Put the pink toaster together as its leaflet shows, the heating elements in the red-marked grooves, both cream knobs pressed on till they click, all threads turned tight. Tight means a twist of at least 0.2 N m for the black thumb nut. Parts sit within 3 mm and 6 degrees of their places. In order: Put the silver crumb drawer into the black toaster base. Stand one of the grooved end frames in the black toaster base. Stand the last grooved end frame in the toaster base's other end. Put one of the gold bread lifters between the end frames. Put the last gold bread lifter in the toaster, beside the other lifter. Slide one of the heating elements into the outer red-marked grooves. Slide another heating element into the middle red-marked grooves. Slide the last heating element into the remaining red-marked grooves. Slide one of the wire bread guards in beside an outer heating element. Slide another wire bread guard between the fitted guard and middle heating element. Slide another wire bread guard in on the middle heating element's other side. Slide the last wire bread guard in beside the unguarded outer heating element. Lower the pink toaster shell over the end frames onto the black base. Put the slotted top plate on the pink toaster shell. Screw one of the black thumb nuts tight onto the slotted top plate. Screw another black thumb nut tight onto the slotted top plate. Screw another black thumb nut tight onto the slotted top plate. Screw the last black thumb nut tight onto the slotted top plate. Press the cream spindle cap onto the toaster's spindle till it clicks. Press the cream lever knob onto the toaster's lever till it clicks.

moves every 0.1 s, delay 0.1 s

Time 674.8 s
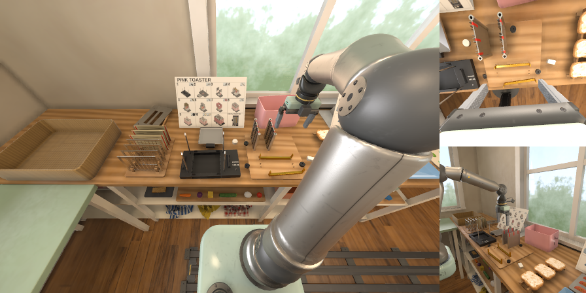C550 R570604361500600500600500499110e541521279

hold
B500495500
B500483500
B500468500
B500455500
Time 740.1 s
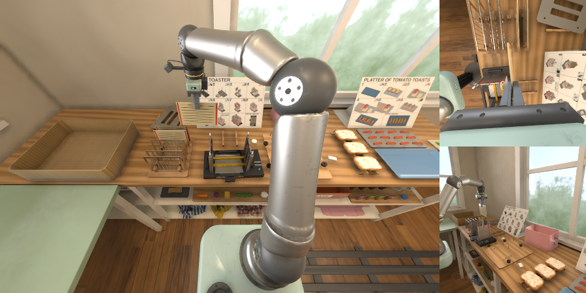C550 R479588375495600500499500600002e534528298

R556488478499500501500
R550497477499500501500
R543506479
R529517485500499500500
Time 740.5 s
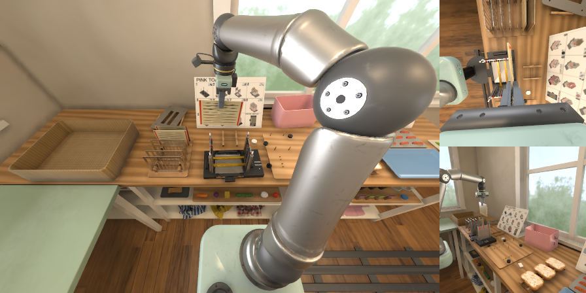C550 R502584366493600500499500600002e537521279

R517524492
R508522497
R502514500
R500507500
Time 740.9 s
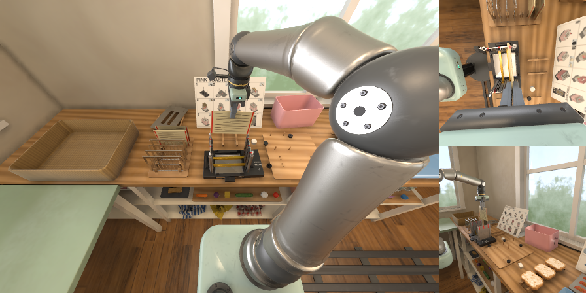C550 R508593362493600500498500600002e537520277

R500502500
hold
hold
R500506500500500501500
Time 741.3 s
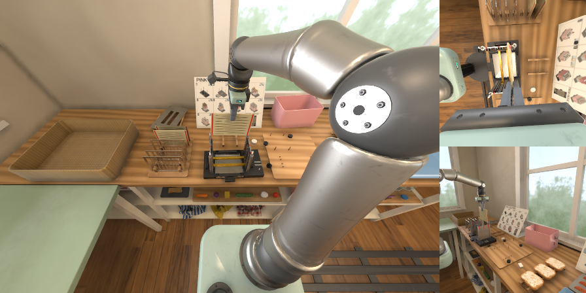C550 R508594362493600500498500600002e537520277

R501513500500501502500
R501514500
R500510500
R501508500
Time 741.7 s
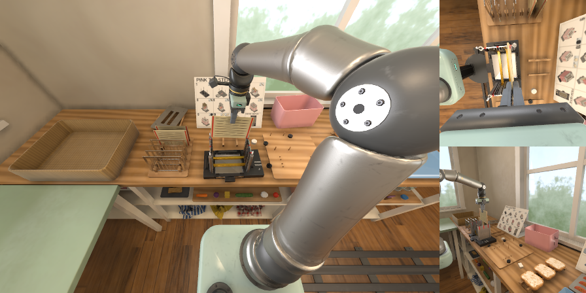C550 R509599362491600500499500600002e538520278

R502506500
R500506500500500498500
R497508500500500496500
R496509500500500496500
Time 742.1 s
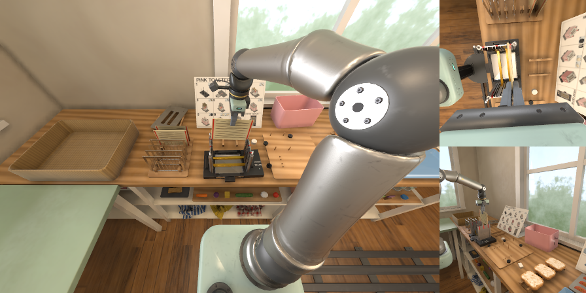C550 R509602362493600500499500600002e538521279

R497508499500500496500
R498504500
R499501500
hold
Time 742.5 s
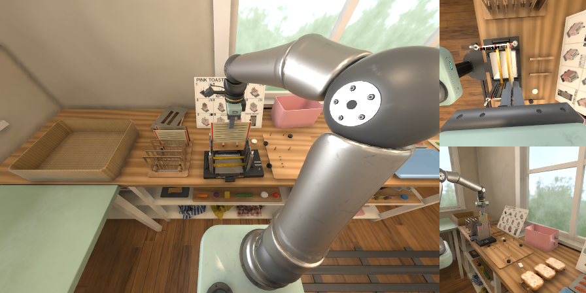C550 R507605362498600500499500600002e538521280

hold
R500505500
R500513500
R499525500
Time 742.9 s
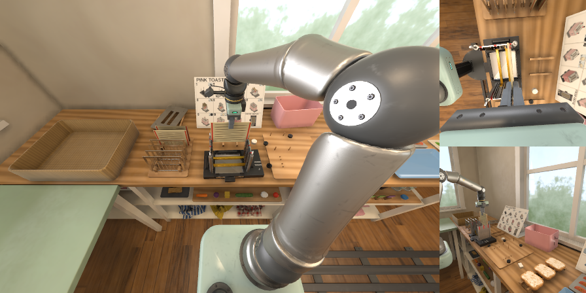C550 R507607362498600500499500600002e538522281

R499535500
R500540500
R500539500
R499532499
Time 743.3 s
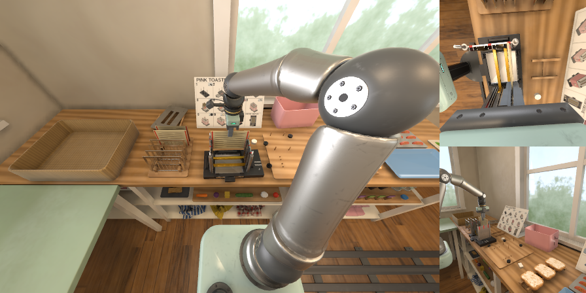C550 R507622362498600499499500600002e540524289

R499525499500500499500e505506514
R500517500
R501510500
R500504500
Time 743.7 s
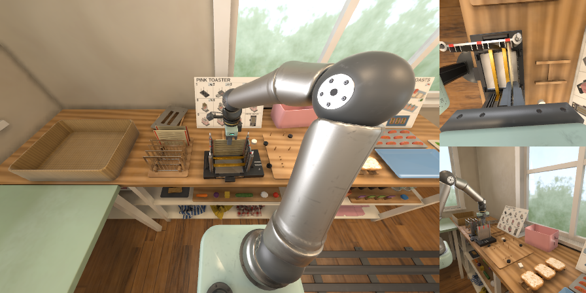C550 R507632362499600500498500600002e542526293

hold
R500501500
hold
R500501500500500501512
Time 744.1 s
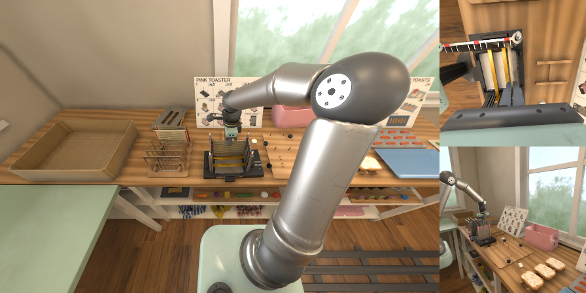C550 R507633362499600500499500600002e541526293

hold
R500499500
R500493500
R500485500
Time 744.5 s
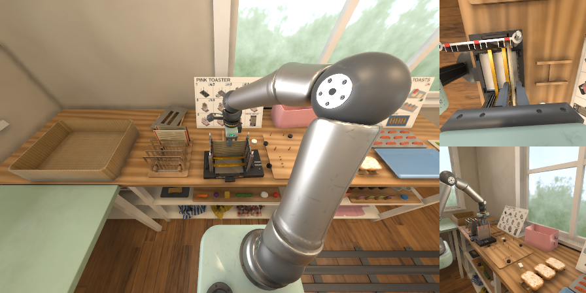C550 R507632362499600500499500600014e542526293

R499471500
R496458501
R487455504
R477460507500500500505
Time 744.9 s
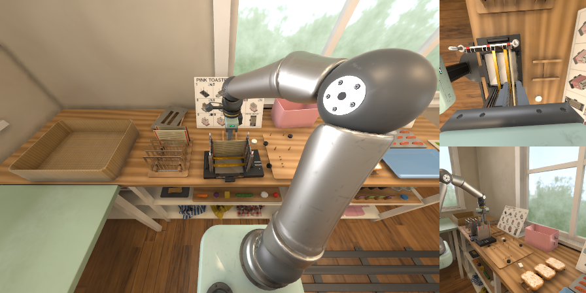C550 R505616363498600500499500600014e539523286

R463475511
R451491514
R446506517
R444514517500501499500
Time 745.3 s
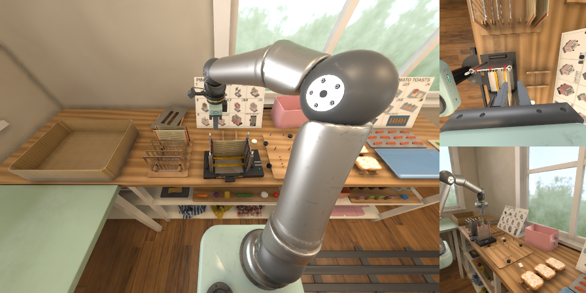C550 R485610369499600500499500600019e535527297

R443517517
R443518516
R444518516
R444518517
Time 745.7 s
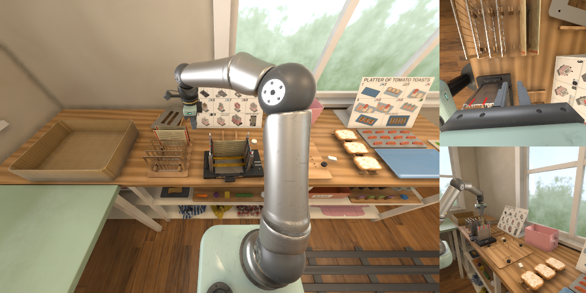C550 R460618377500600499500501600019e522539314

R446518516500501500500
R450517515
R458514512
R468510510
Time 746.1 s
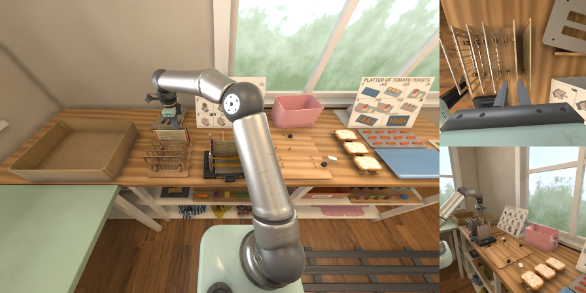C550 R439625383500600499501501600019e506553324

R478506506
R487504504
R495502502
hold
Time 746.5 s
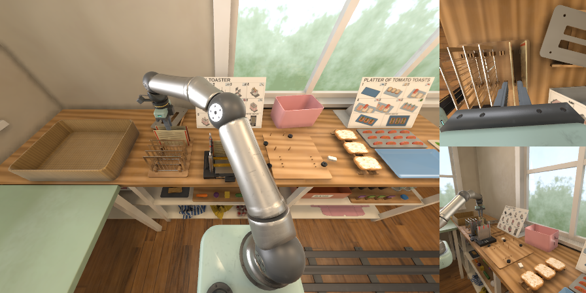C550 R432627385500600499500501600019e499559326

hold
R499506500501501500500
R497512499e500504503
R497519499e500507505
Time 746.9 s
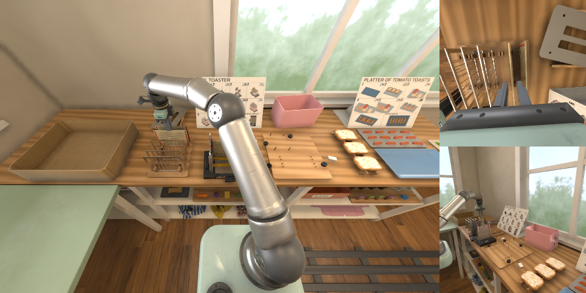C550 R431629385500600500501500600019e499559327

R499522500e500507505
R500518500
R500511500
R500507500
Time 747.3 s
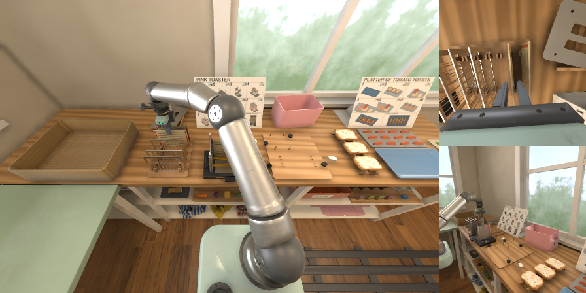C550 R431637385500600500501500600019e500562328

R500504500
hold
hold
R500500500500500500481
R500501500
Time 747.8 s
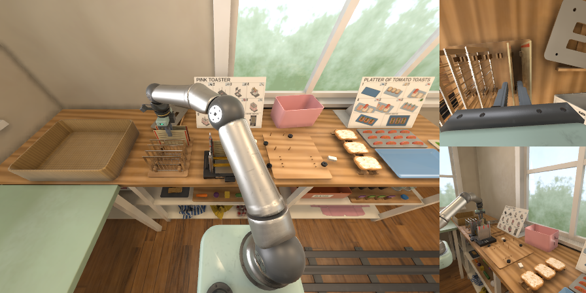C550 R431638385500600500501500600019e500562328

hold
hold
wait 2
R500494500
R500484500
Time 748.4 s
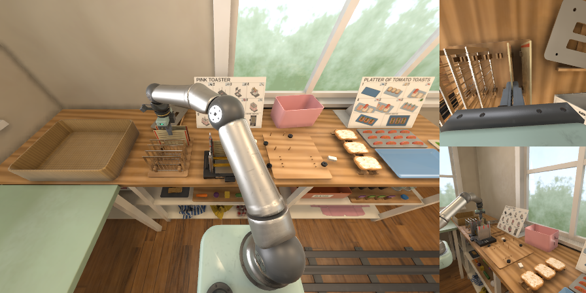C550 R431637385500600500501500600002e500562328

R500467500
R501453498
R505444493
R510442486
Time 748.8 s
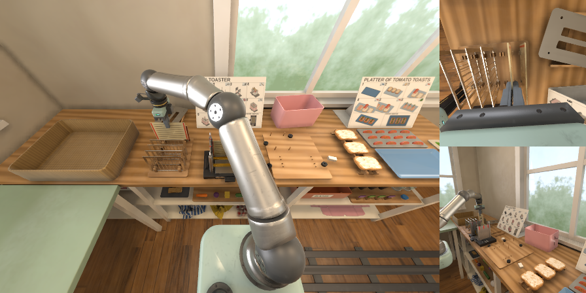C550 R432618384500600500501500600002e500556324

R517446477
R524453468
R531463461500499501500
R535471457
